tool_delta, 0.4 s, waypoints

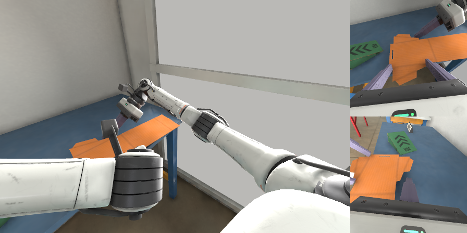R -275 333 390, -61 62 -50, -64 0 77, 0. L -192 319 233, -56 64 52, 68 0 73, 118. Base. Camera 1186, 0 52 85, 100 0 0

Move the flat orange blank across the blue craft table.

R509490535501500499500 L489500509500500500496
